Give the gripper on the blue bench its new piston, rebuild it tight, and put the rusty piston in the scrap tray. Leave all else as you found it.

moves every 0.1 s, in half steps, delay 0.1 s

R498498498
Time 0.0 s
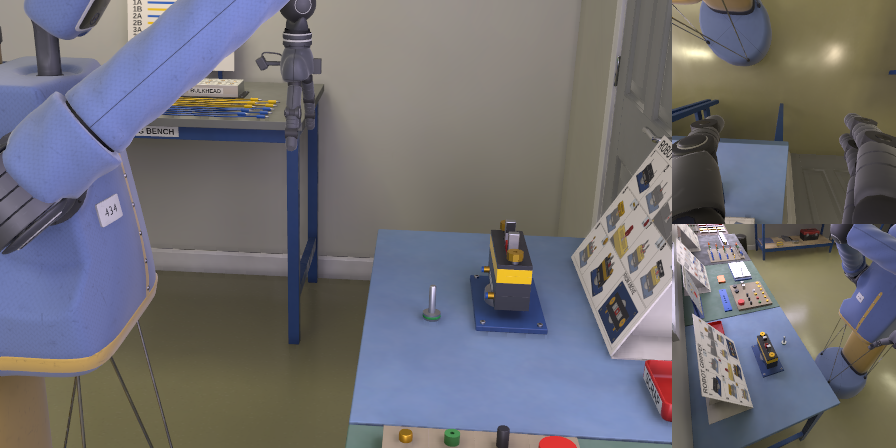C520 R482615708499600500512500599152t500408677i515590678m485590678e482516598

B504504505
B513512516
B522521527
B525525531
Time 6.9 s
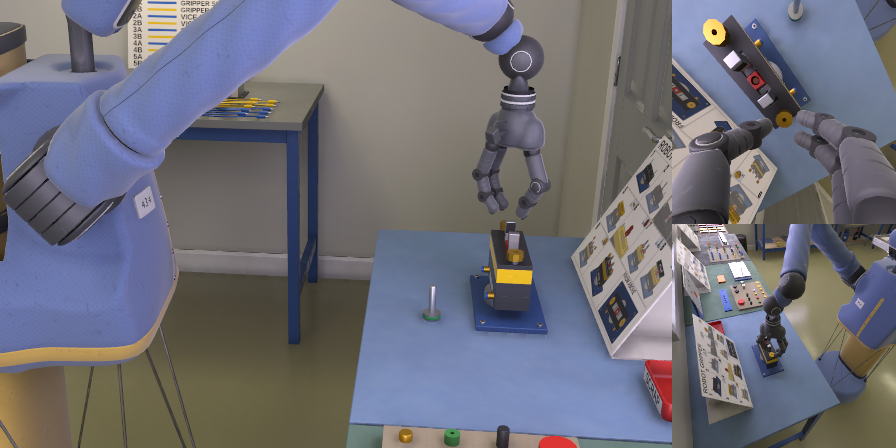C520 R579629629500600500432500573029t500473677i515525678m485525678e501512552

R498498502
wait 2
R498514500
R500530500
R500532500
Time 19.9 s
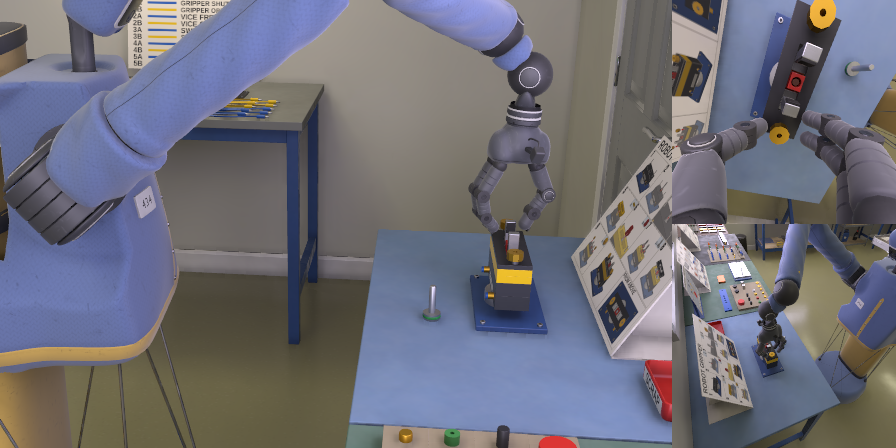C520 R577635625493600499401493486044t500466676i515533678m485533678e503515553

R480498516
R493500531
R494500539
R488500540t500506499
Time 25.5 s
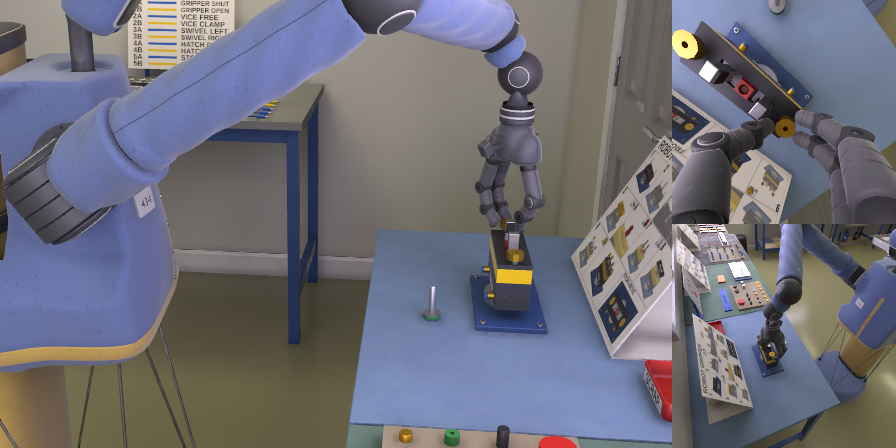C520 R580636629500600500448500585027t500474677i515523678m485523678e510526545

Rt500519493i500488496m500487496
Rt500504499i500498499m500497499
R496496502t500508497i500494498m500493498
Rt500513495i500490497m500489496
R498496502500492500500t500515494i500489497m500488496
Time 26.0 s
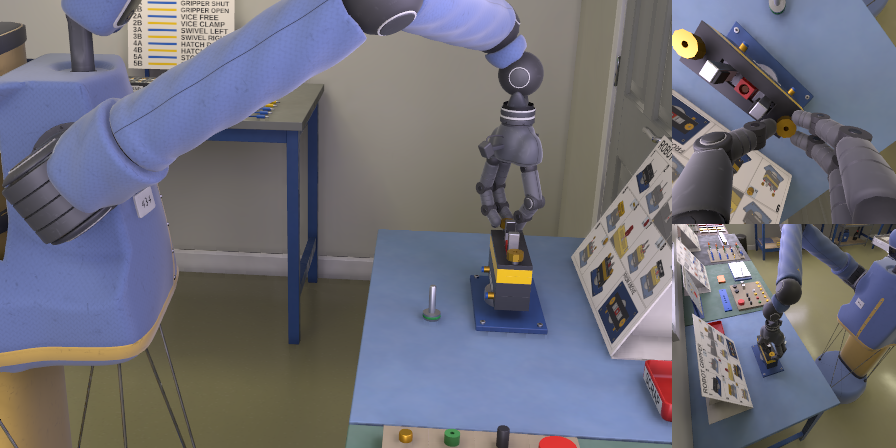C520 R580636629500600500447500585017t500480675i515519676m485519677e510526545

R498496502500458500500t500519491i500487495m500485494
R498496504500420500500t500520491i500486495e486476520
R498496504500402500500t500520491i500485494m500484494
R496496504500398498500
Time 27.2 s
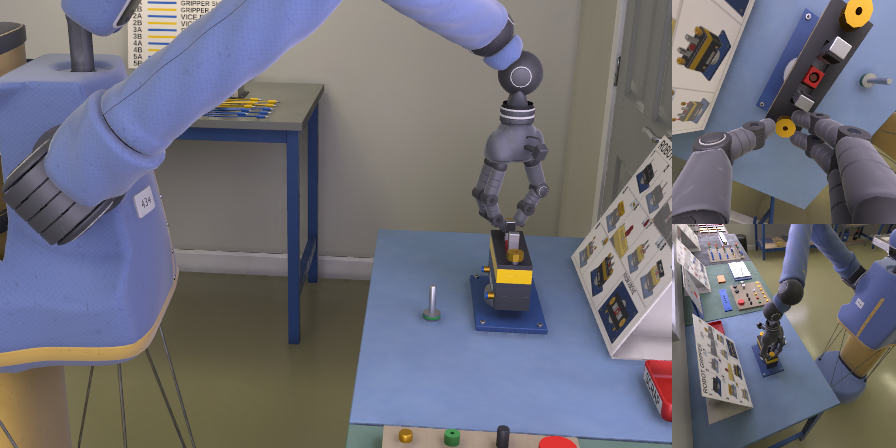C520 R580636629500600500406500467019t500478676i515519677m485519677e502513553

Rt500502499m500499500
R498496502500524500500t500499500i500502500m500502500
R498496500500566500500t500499500
R500498500500594500500t500500499
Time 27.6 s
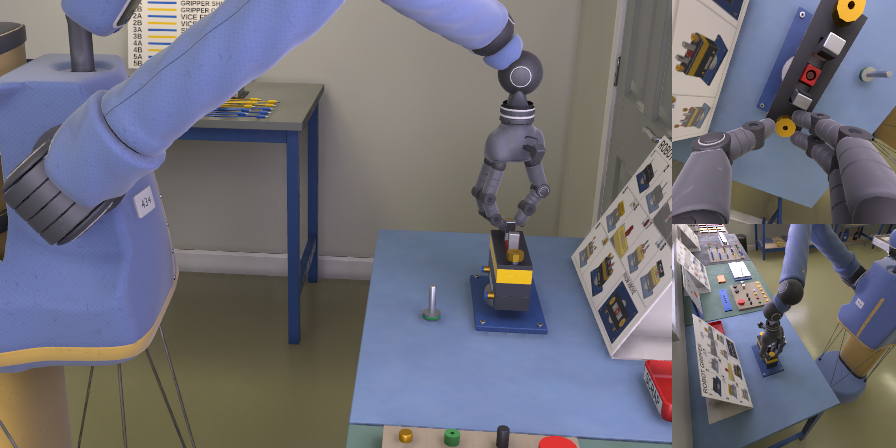C520 R580635629500600500401500488021t500477676i515521677m485521677e504516551

R498500498500602500500
R496500500500602500500
R496498500500604500500
R496498502500596502500t500496502i500503501m500502501e521534490
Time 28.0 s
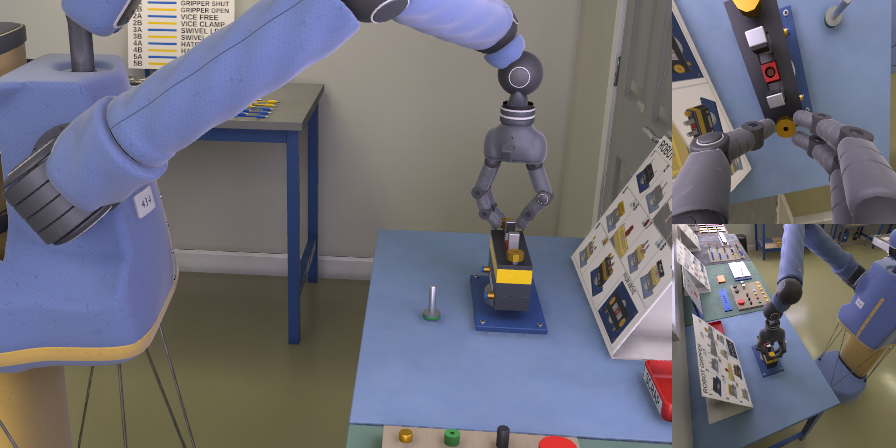C520 R580635629501600500415500552022t500477675i515521677m485522677e508522546

R496498502500570502500t500502500i500498500m500497500
R498496502498536500500t500510497i500493498m500492498
R498496502498478500500t500516494i500488496m500487496e492484517
R498496504500426500500t500497501i500502501m500501500
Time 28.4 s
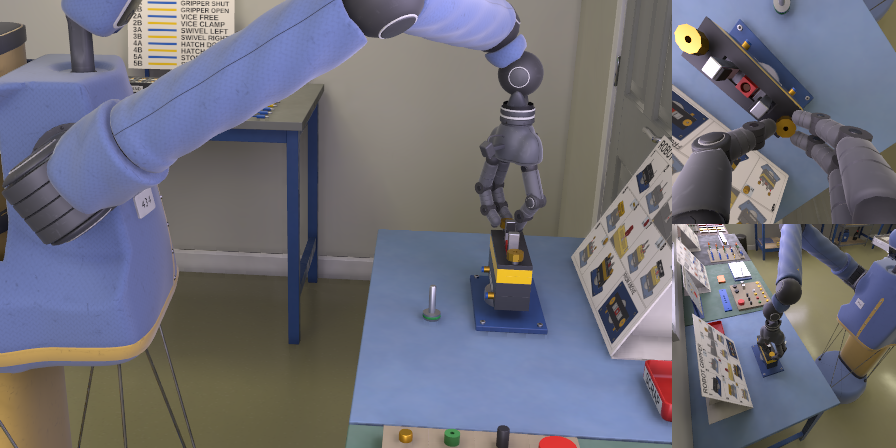C520 R580636629500600500437500578016t500480675i515518676m485519677e509525546

R498496504500402500500t500502500i500498500m500497499e481466524
R498496504500398500500t500510497i500493498m500492498
R498496504500396498500t500515495i500490497m500490497
R498496504500396498500e481470526
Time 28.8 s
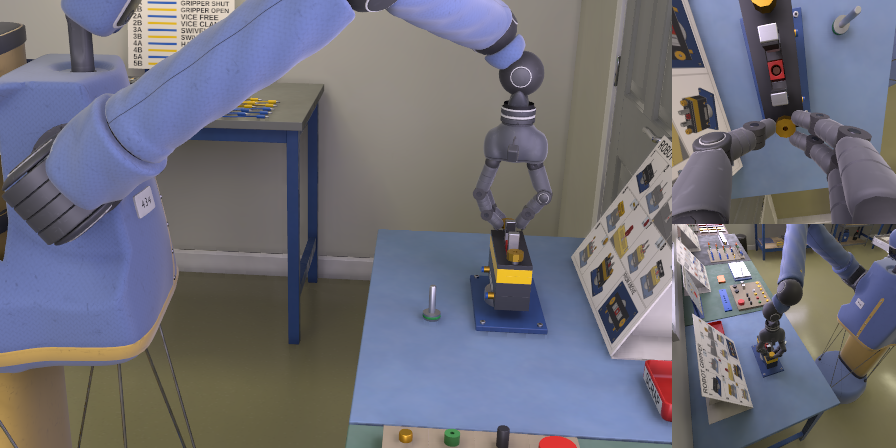C520 R580636629499600500403500525017t500479675i515519677m485518677e506519550

R496496504500410500500t500506497i500495498m500495498
R496496502500440500500t500499500i500501500m500500499
R498498502500492500500t500498500m500501500e509512493
R498496500500554498500t500498500i500502500m500503500
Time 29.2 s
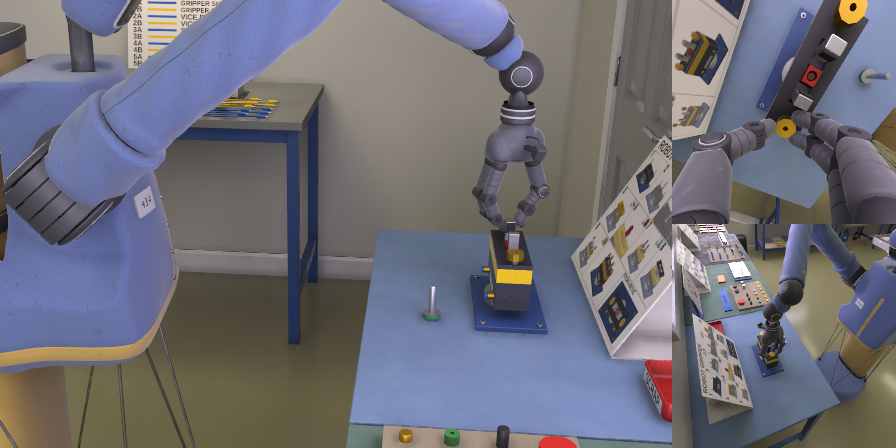C520 R580635629500600500404500473019t500477676i515520677m485519677e503514553

R500498498500594500500t500498500i500502500
R498498498500604500500t500499500
R498500500500602500500e524538481
R496498502500602500500t500501500
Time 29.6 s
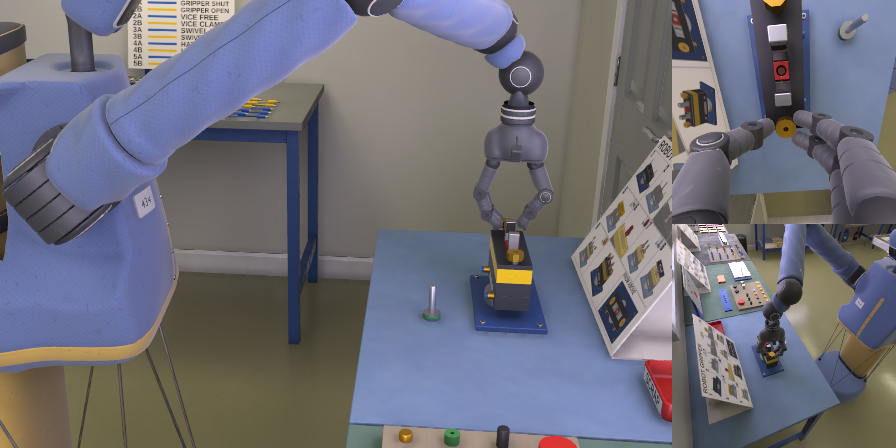C520 R580635629500600500410500544023t500476676i515522677m485521677e508522547

R496498502500596500500t500501501i500500501m500502501
R496498502500572500500t500502500i500499500m500499500
R498498500500536500500t500507498i500494499m500495499e504506504
R498496502498478500500t500513495i500490497m500490497e488478519
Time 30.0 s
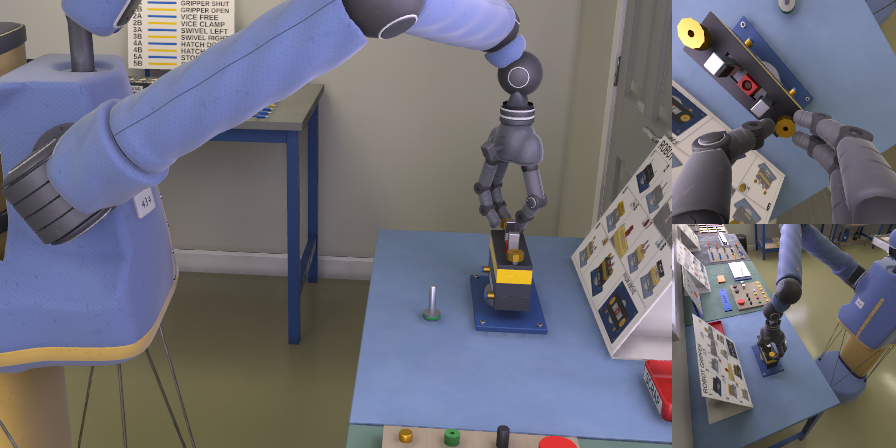C520 R580636629500600500442500582021t500477676i515521677m485521677e510526544

R498496504498426500500i500490497m500491497
R498496504500402500500t500509497i500492498m500493498e483470524
R498496504500396500500t500511496i500492497m500492498
R498496504500396500500t500513495i500490496m500491497
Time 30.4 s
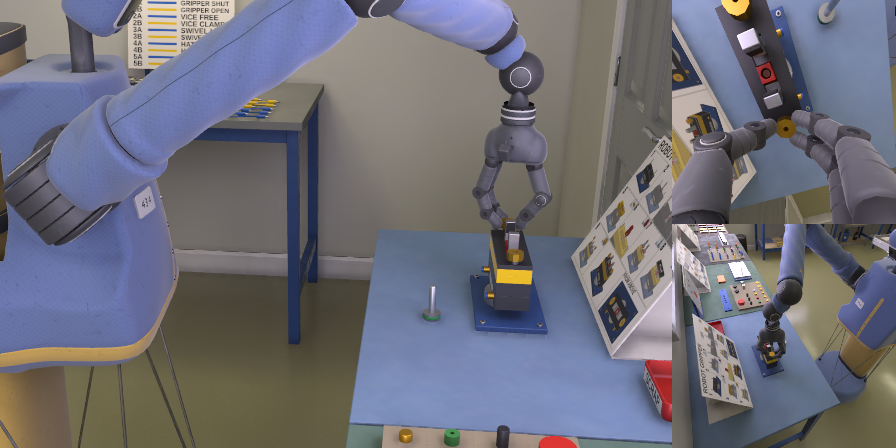C520 R580636629500600500406500533016t500480675i515519677m485518677e506519550

R496496504500396500500e481468526
R496496504500412500500t500507497i500495498m500495498
R496494504500442498500t500499500i500500501m500501500
R496496502500492498500t500498500i500502500m500502500e507512493
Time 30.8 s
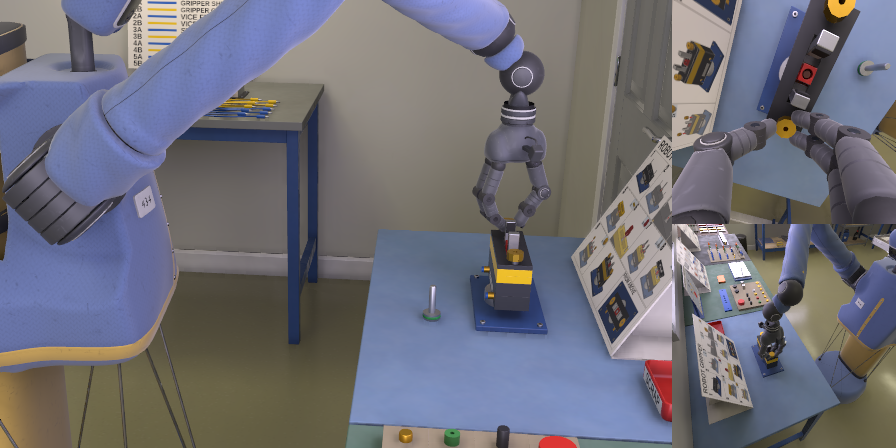C520 R580636629500600500404500472017t500479675i515519677m485519677e502513554

R498496500500554500500t500498500i500503500m500503500
R500498500502592500500
R498498500500604500500
R496498500500604500500e524536481
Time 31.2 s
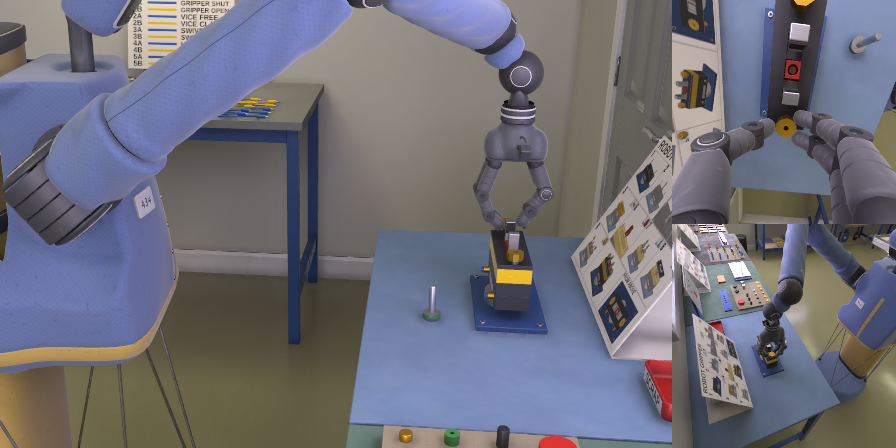C520 R580635629500600500403500526022t500477675i515522677m485521677e506520548

R496498500500602500500
R496498500500598500500t500500501i500499501m500500501
R496498500500572500500t500502500i500498500m500499500
R498498500498536500500t500507498i500494498m500495499
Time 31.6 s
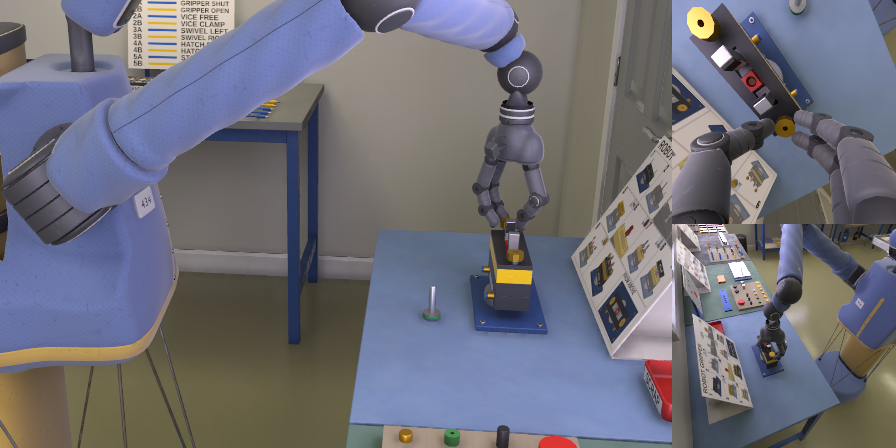C520 R579635629500600500437500578023t500477676i515522678m485522677e509525545

R498498502498476500500t500513495i500490496m500490497e498492514
R498498504500426500500t500515494i500488496m500488496
R498496504500402500500
R498496504500398500500e485470526
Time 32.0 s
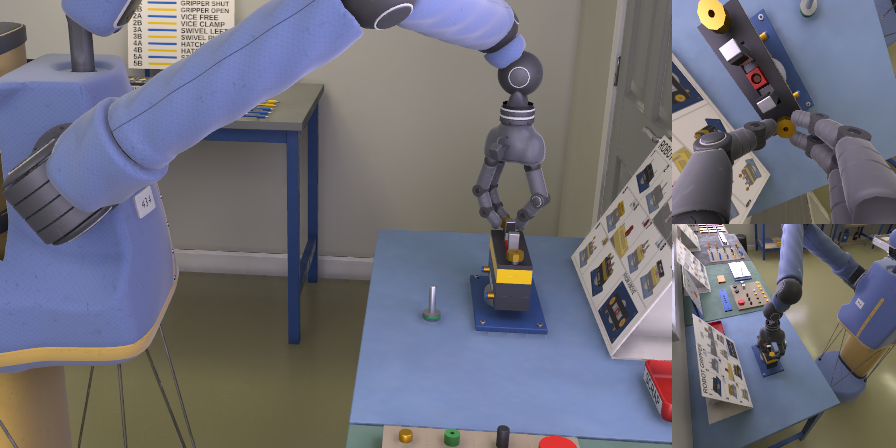C520 R580636629500600500414500551016t500480675i515518677m485519677e508523546

R499496506498396500500
R498496504500394500500
R498496504500412500500
R496496502500442500500e488484516
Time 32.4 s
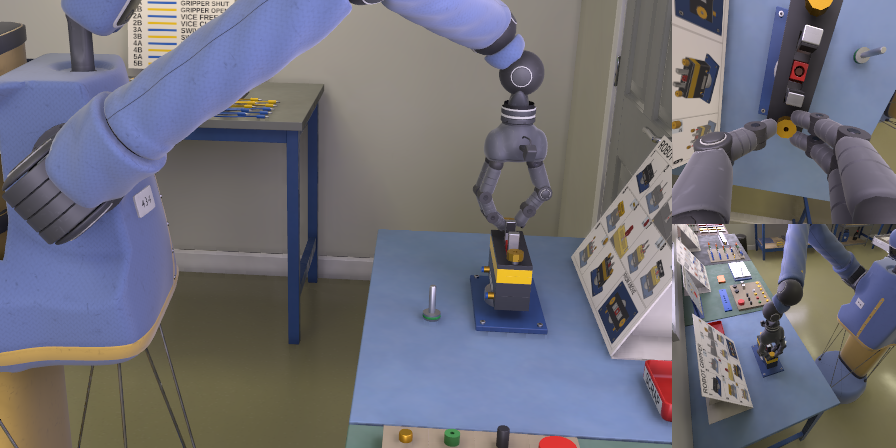C520 R580635629499600500401499487016t500480675i515518677m485519677e505517551

R496492502500470498500
R498488502500488498500
R498488502
R498492502
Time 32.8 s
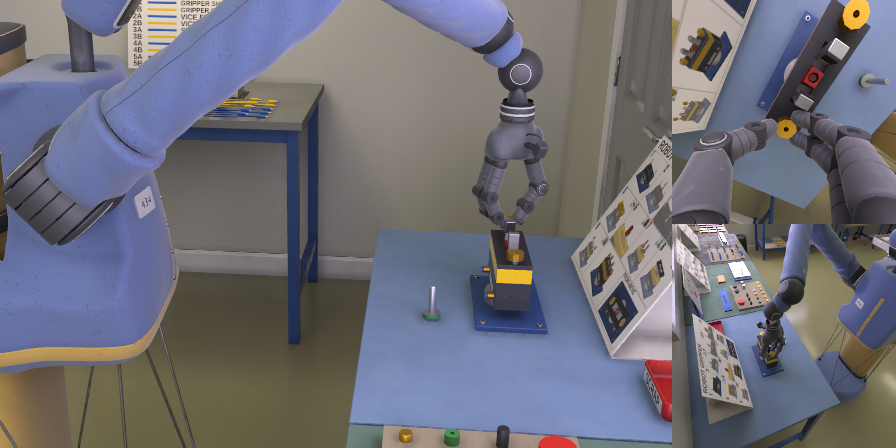C520 R580634629500600500406500466016t500480675i515518677m485519677e502513553

hold
hold
R498492502
R498484502
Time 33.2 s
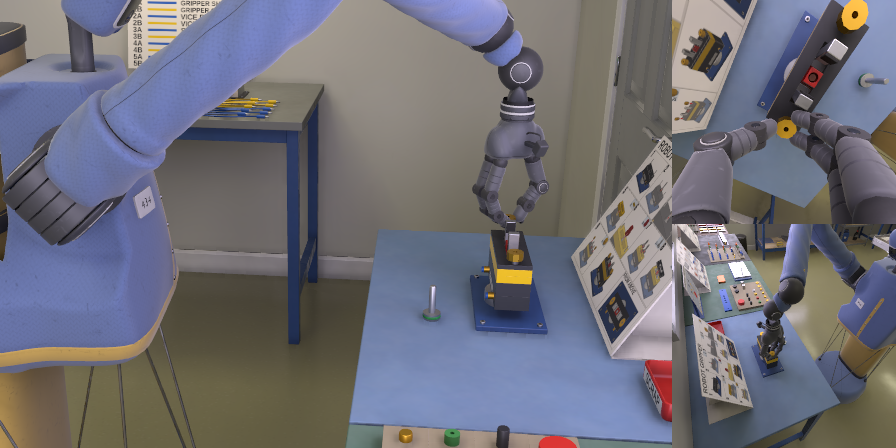C520 R580634629500600500406500467016t500480675i515518677m485519677e502513553

R498476502
R494476505
R478484519
R460498535500500502500
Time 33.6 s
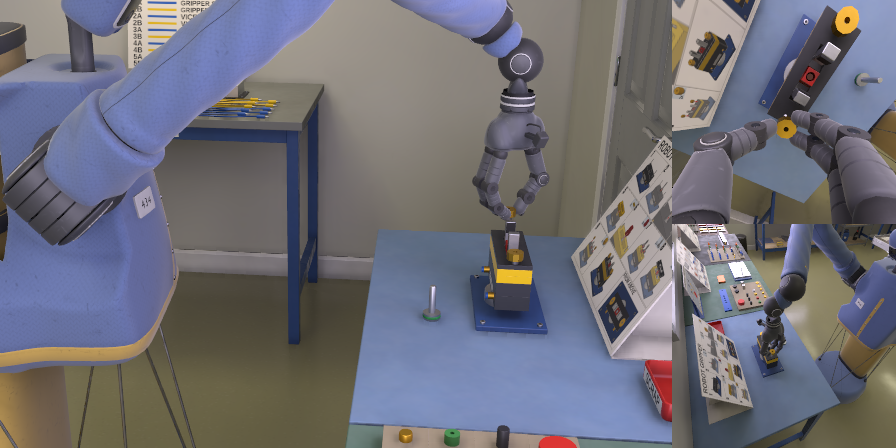C520 R578630631500600500406500467016t500480675i515518677m485519677e500511554

R445524549
R440548553
R440566555e526528517
R443570551500500502500e529530521
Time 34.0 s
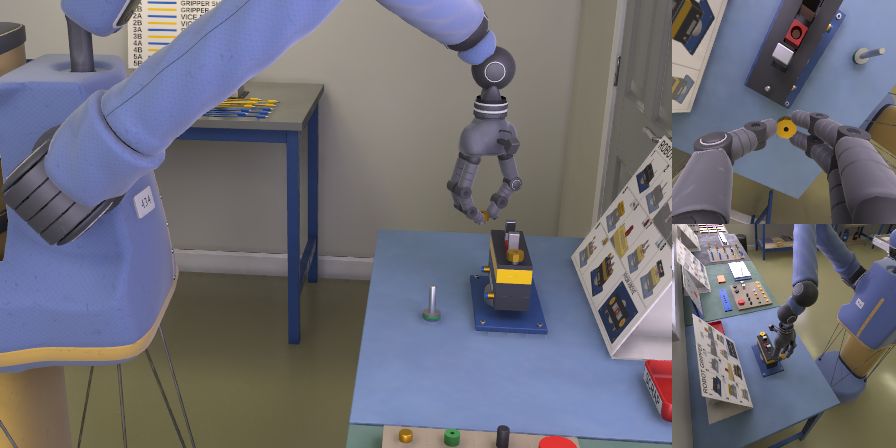C520 R568637640500600500406499467016t500480675i515518677m485519677e502513555

R447578544
R458578537500500502500
R472568523
R483552514
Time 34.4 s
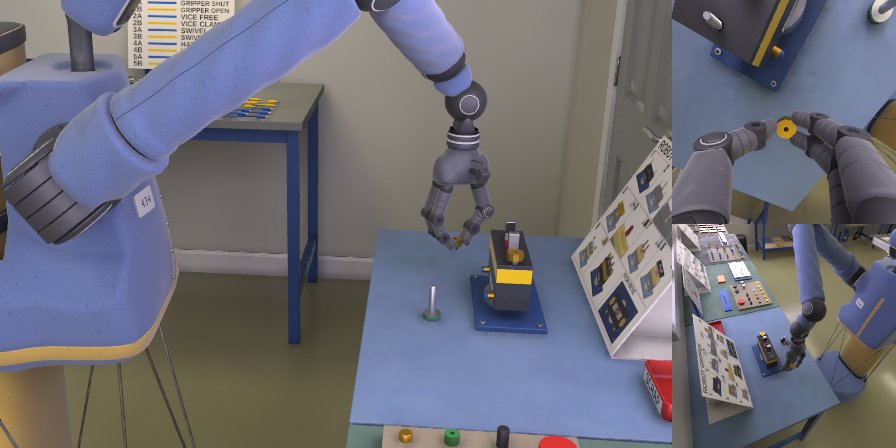C520 R558655648498600499406498467015t500480675i515518677m485519677e510522560

R493526507
R496508502
hold
hold
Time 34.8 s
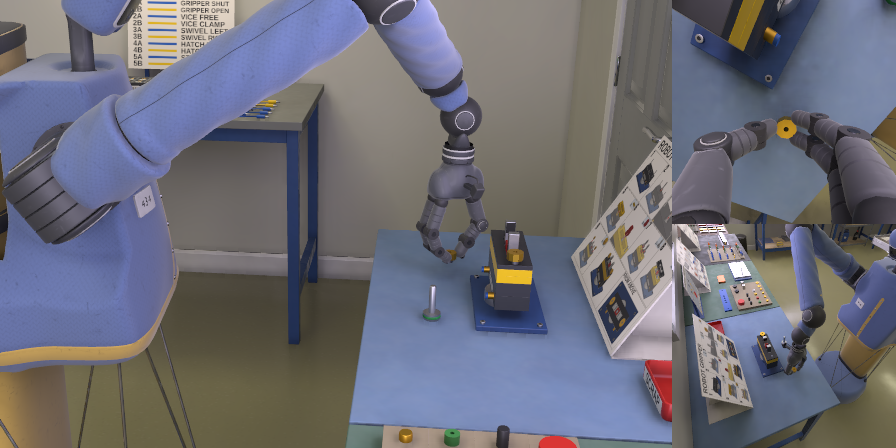C520 R557659649498600499406498467015t500480675i515518677m485519677e511524560

hold
R498512502
R498524502
R498524502
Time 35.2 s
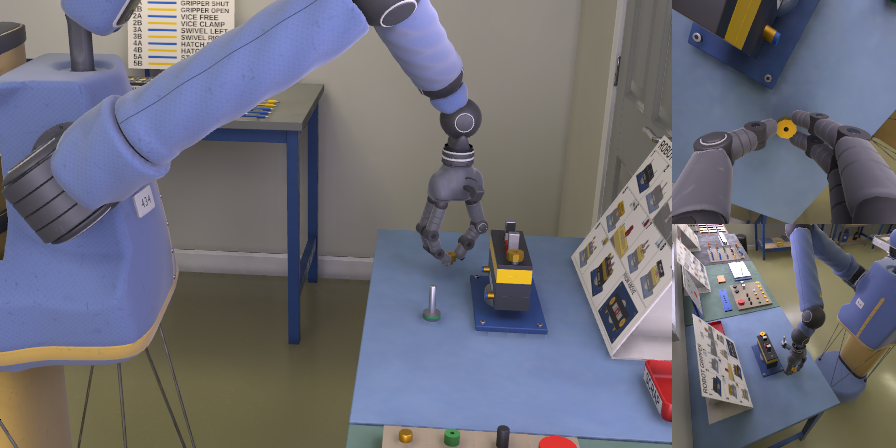C520 R557661649498600499406498467015t500480675i515518677m485519677e512525560

R498514502e505508509
R498508502e503504510
R498504502t500510497i500492498m500492498e505508506
Rt500503499i500497499m500497499
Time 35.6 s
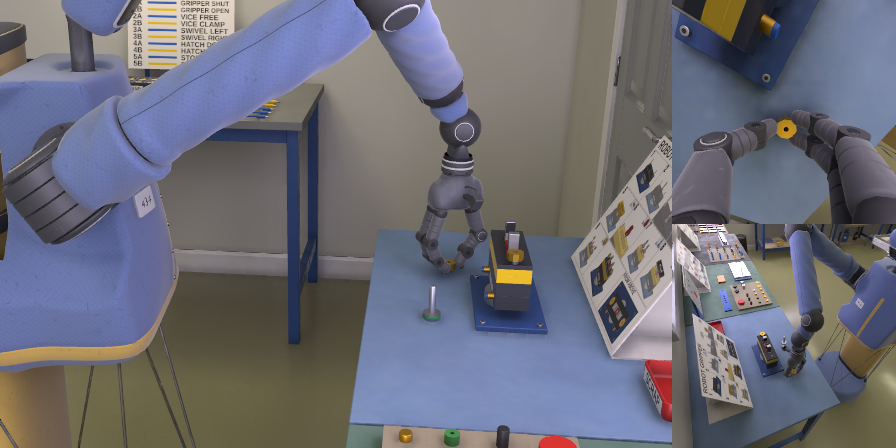C520 R557665649498600499406498467016t500480675i515518677m485519677e513527561

Rt500499500i500501500m500501500
Rt500498500i500502500m500502500
Rt500497500i500503500m500503500
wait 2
Ri500502500m500501500
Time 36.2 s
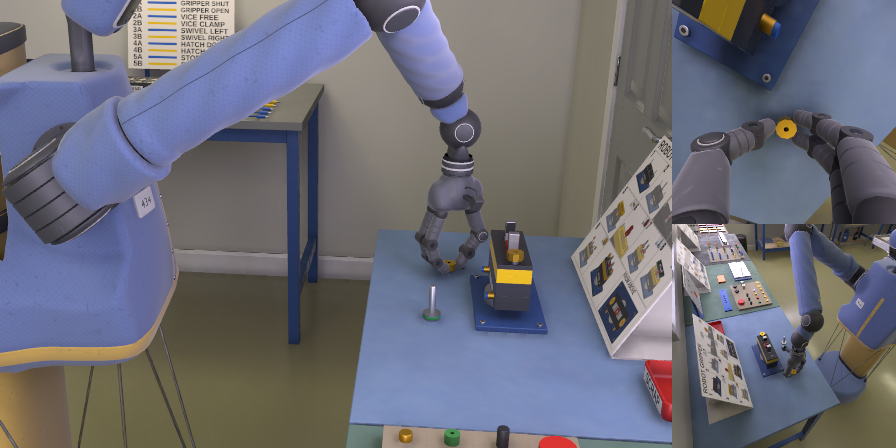C520 R557665649498600499406498467024t500476675i515523677m485523677e513527561

Rt500498500i500502500m500502500
Rt500498501i500503501m500502501
Rt500498501m500502501
Rt500498501
Rm500501500
hold
R498492500
R498484500
R498476502
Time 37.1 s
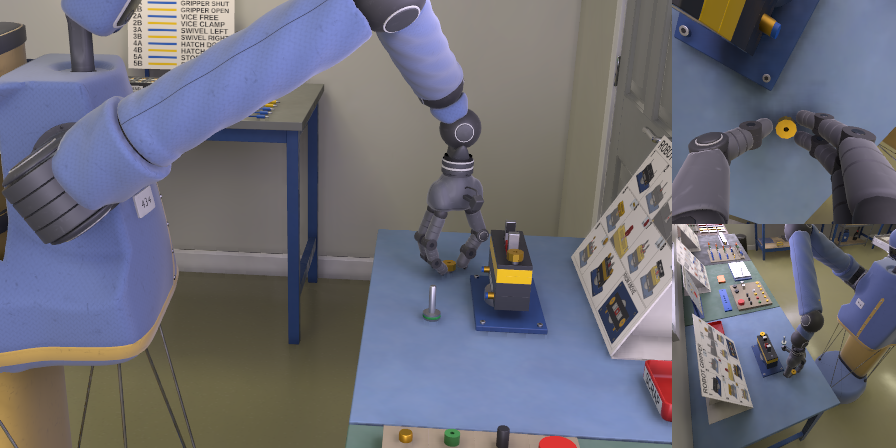C520 R557665649498600499406498467029t500473676i515525678m485525678e513527561

R498468502
R498452500
R499432494498502500500
R502414484498506500500
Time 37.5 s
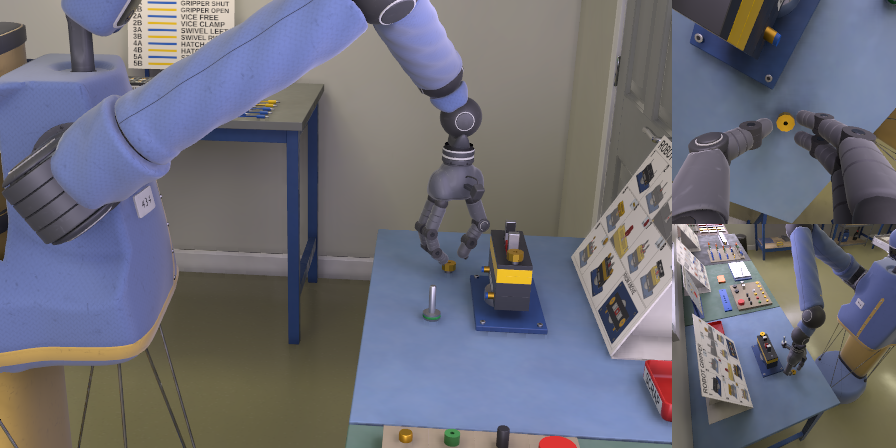C520 R557658649498600499406498467029t500473676i515525678m485525678e511523560

R507406473500512500500e465456478
R513408458500518500500e464460466
R518418444500522500500e467468459
R522432429500526500500
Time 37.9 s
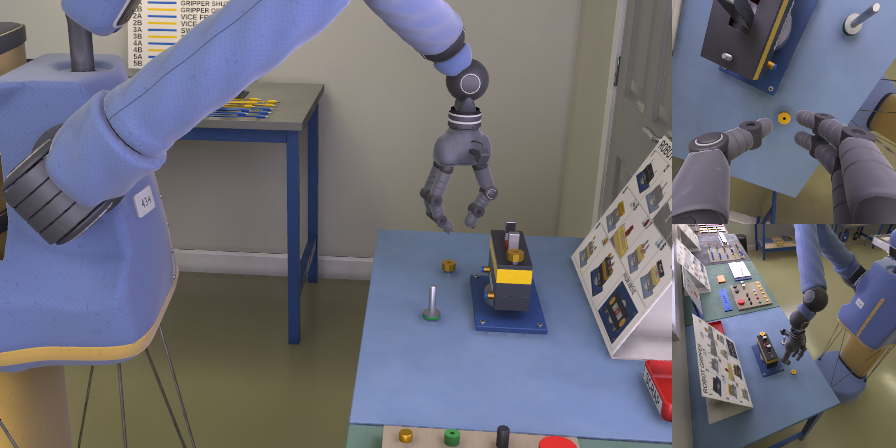C520 R559637641499600500403499477029t500473676i515525678m485525678e501512551

R525444421500530500500
R528458412498532500500
R530470408498534500500
R529480404498536498500e485504443
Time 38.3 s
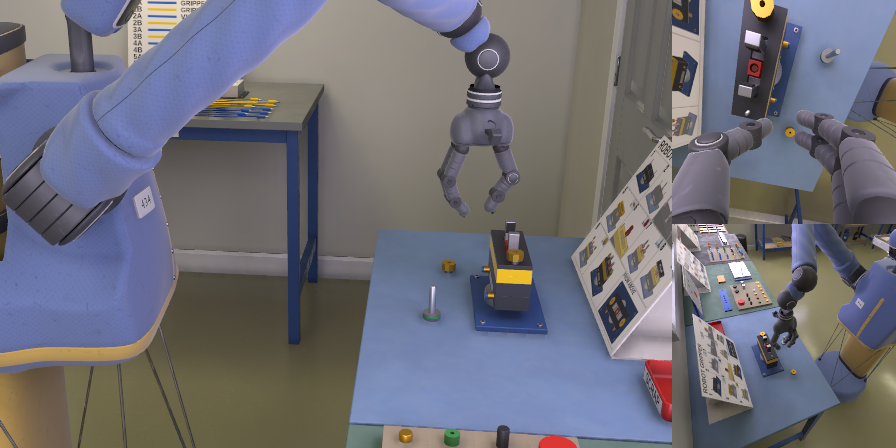C520 R566627623499600500400499499029t500473676i515525678m485525678e496510538

R529490404498536498500e488506445
R529500404498538498500e494514444
R528510410500536500500e498522446
R522518429500528500500
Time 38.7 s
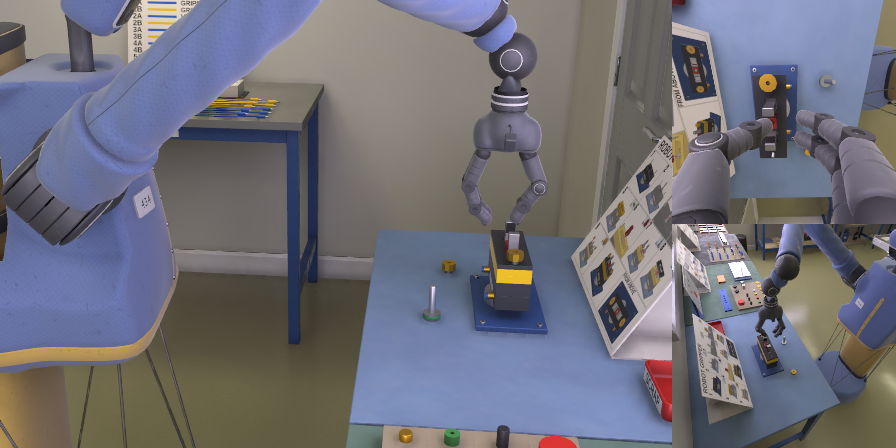C520 R572626602500600500404499526029t500473676i515525678m485525678e494513525

R514520450498518498500
R505512477498508498500
R500504496
hold
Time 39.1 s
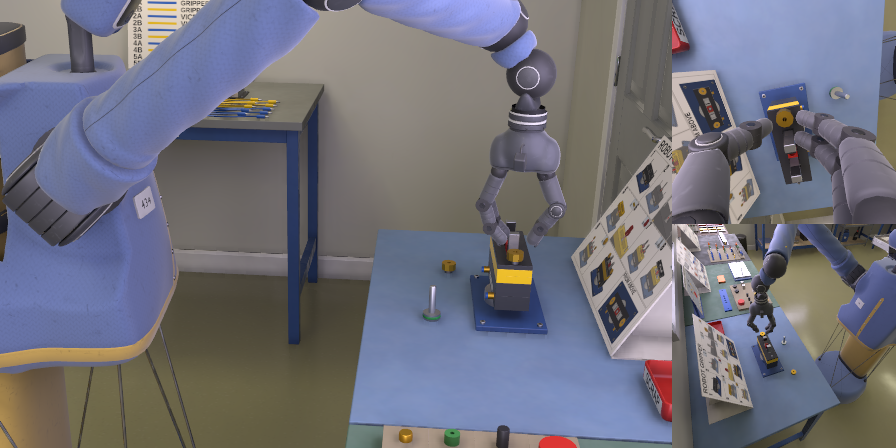C520 R575629593500600501407500537029t500473676i515525678m485525678e494515520

hold
hold
R498514502m500499500
R498530502498500500500
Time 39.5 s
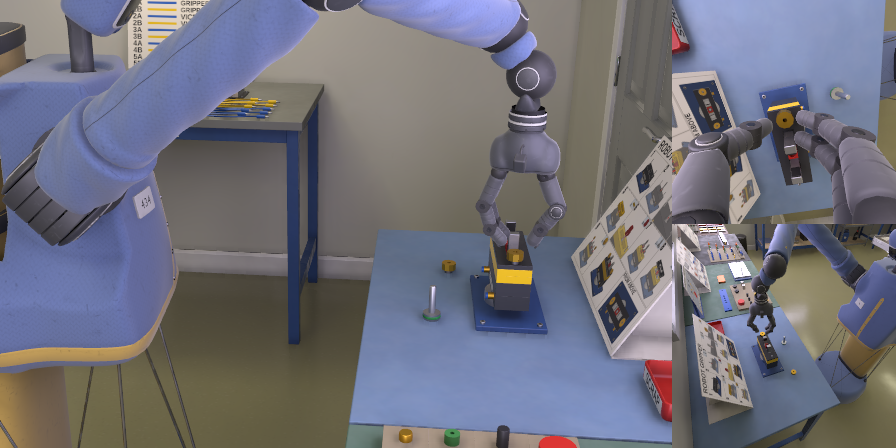C520 R575629593500600500407500537029t500473676i515525678m485525678e494515520

R498530502
R498518502
R498508502
R498504502
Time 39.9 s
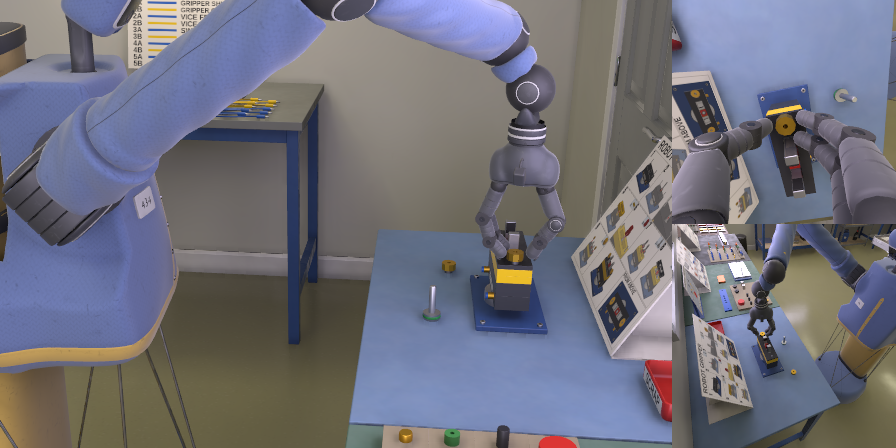C520 R575636593500600499407500537029t500473676i515525678m485525678e496518520

R498502502
hold
Rt500504500i500496500m500496500
Rt500510500i500495500
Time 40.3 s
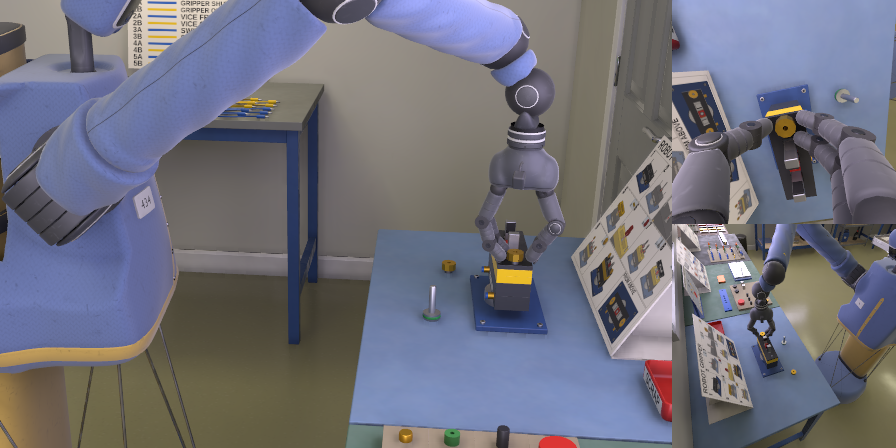C520 R576636593500600500407500537029t500473676i515525678m485524678e497519520

Rt500505500i500495500m500495500
Rt500499500i500495500m500495500
Ri500499500m500495500
Rt500508497i500495498m500496498
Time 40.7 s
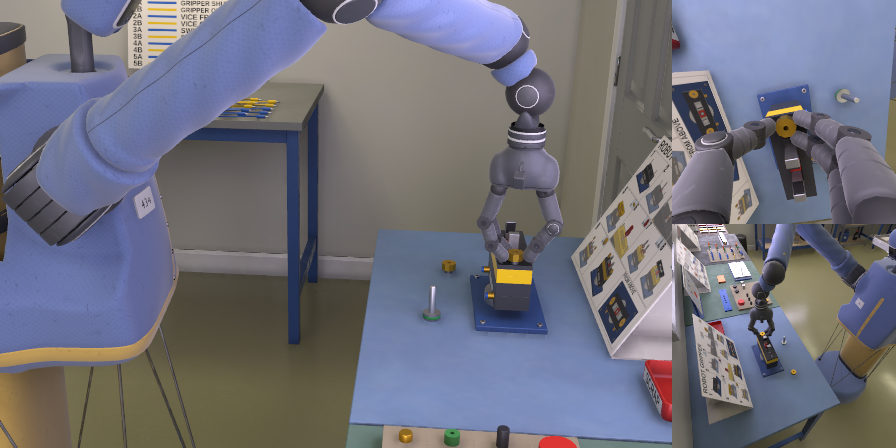C520 R576636593500600500407500537020t500478677i515521679m485520678e497519520

Rt500524491i500485494m500487495
Rt500534483i500476489m500478490
R496496502500498500500t500529486i500479491m500481492
R496496502500482500500t500530484i500476489m500479490
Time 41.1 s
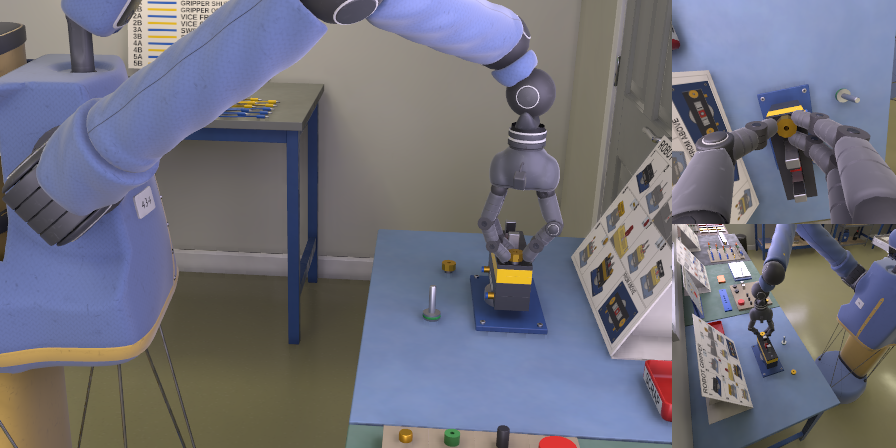C520 R576637593500600500407500537014t500481676i515519677m485517677e497519520

R496496502500460500500t500533482i500474488m500477489e506506497
R496496504500438500500t500534481i500472487m500476488e508510497
R496496504500422500500m500476489
R494494505500412500500
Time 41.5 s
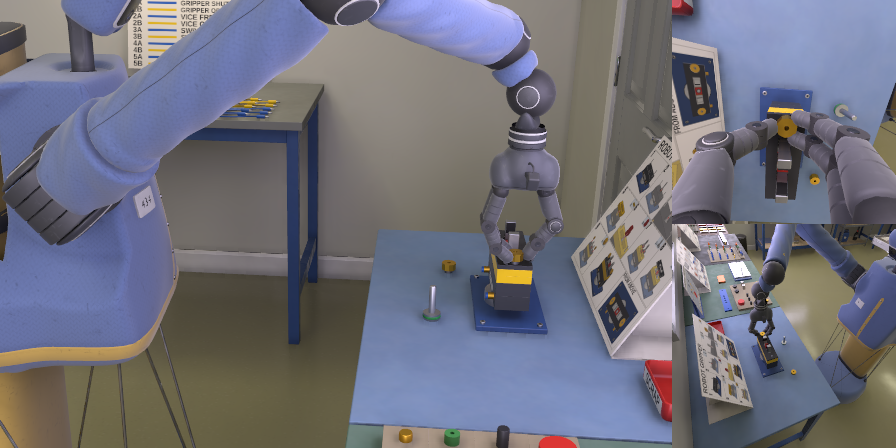C520 R576637593499600500400499496013t500481675i515519677m485516677e497519521

R494494505500404498500
R496496502500418498500t500520491i500484494m500487495
R496496502500456500500t500502500i500498500m500499500e495488513
Rt500499500i500501500m500501500
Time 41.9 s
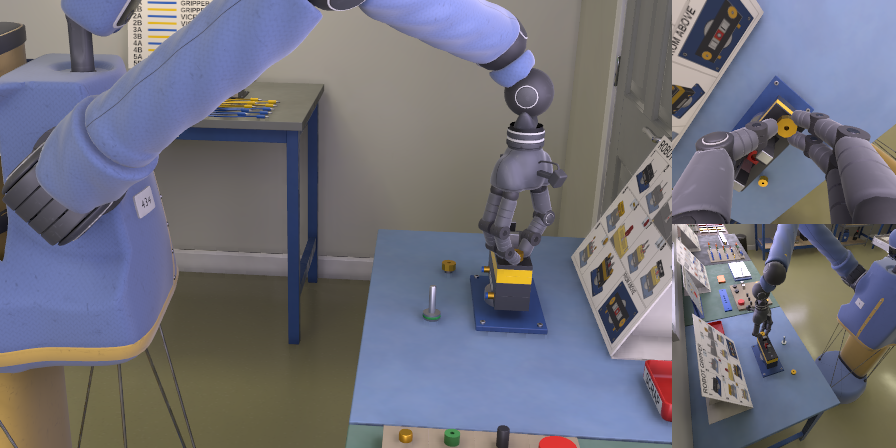C520 R575637594500600500416500446014t500481676i515519677m485516677e495515523

Rt500498500i500502500m500503500
Rt500497499i500503499m500503499
R498496500m500503500
Ri500502500m500502500
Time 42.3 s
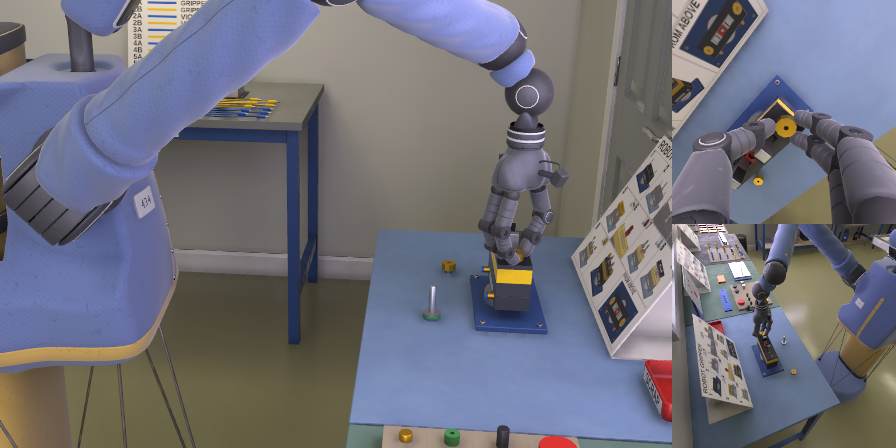C520 R575636593500600500417500445022t500477676i515523677m485520677e494514524

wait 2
Rt500499500m500502500
Rt500498501i500501500m500503501
hold
Rm500502501
R498498502500516500500t500491500i500508500m500509500e515526486
R498498502500550500500t500491500i500509500m500509500e525546471
R500498500500576500500
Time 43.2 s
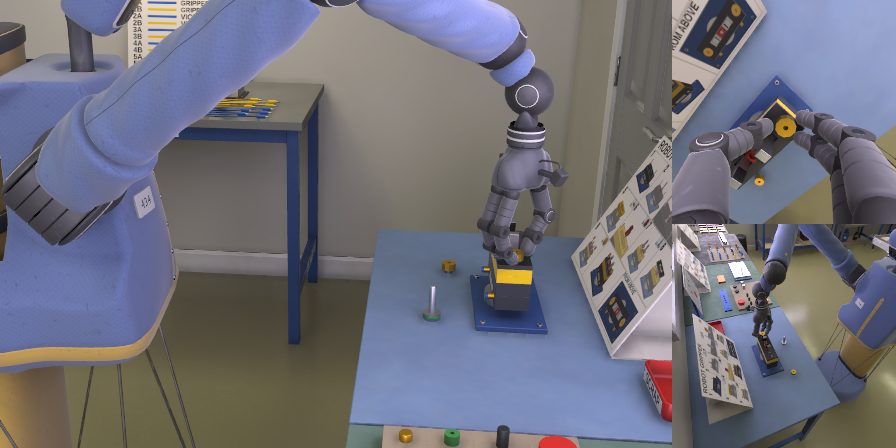C520 R575636593500600500414500448031t500473676i515526678m485526678e495516523

R500498500500584500500
R496498500498586500500e513524488
R496496500498588500500e507514495
R496496502500570502500
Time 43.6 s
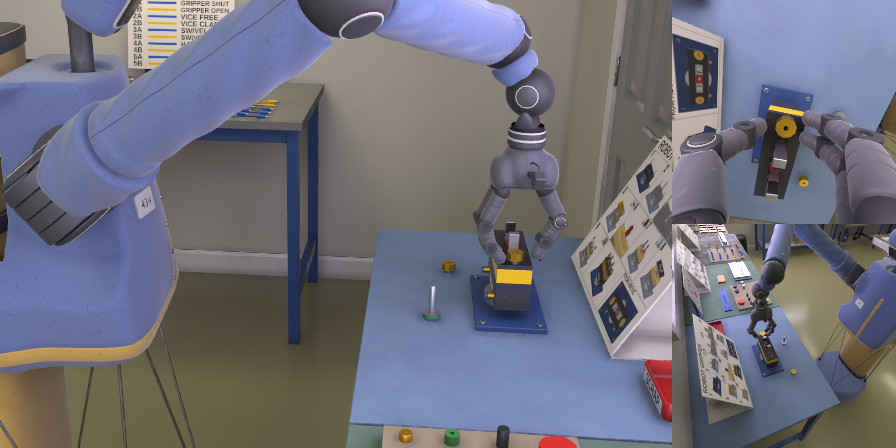C520 R576636593500600500400500506044t500466676i515533678m485532678e498523517

R496494500503536510500
R489494489506510513500
R471494471
R450496471e477498458
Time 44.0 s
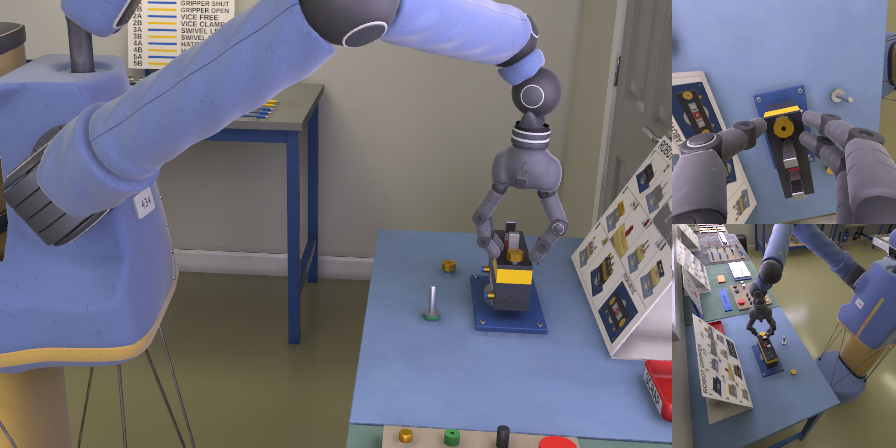C520 R575636592494600502407494537045t500466676i515533678m485533678e499525516

R439496497e478494468
R452496522
R485498524
R514498519
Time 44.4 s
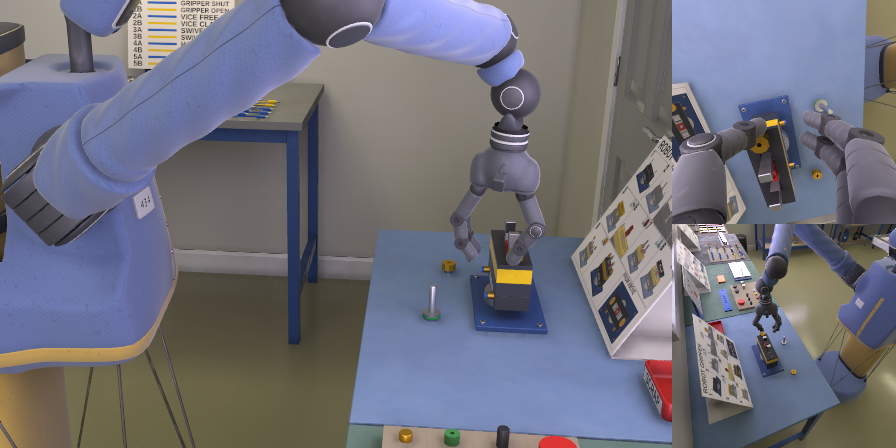C520 R564635590494600503407494537045t500466676i515533678m485533678e495524509

R525498511
R528498517t500497501
R521498528t500497501
R515496539
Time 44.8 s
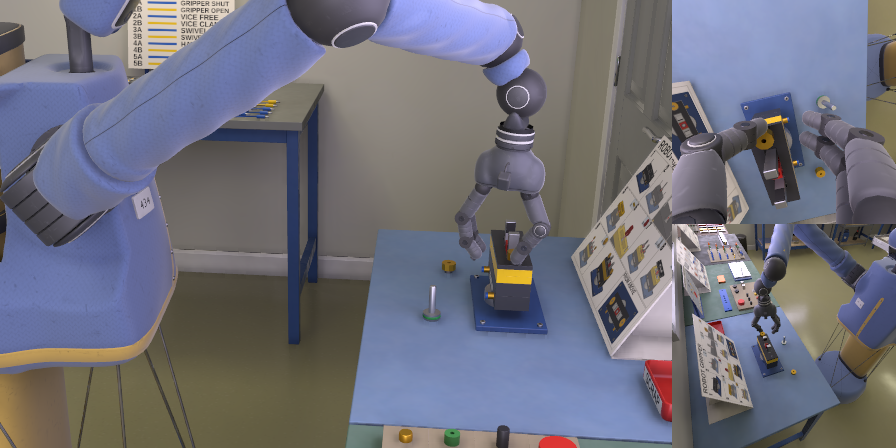C520 R569636591493600502408493539048t500463677i515533678m485533678e498524514

R504496538t500505499
R500496534t500510499
R505496530t500512498
R516498514t500513498
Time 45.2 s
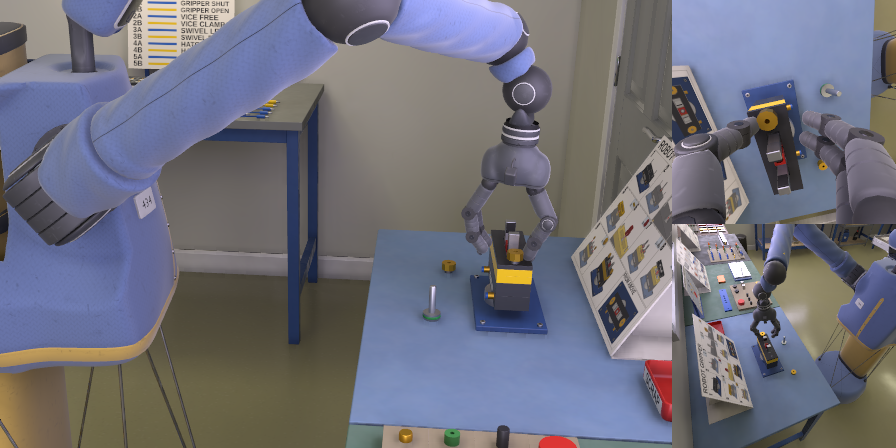C520 R571636598494600502407493537053t500457678i515533678m485533678e500524518

R526498479t500511498e504504504
R514498450
R481496440t500498500
R450496453t500495501
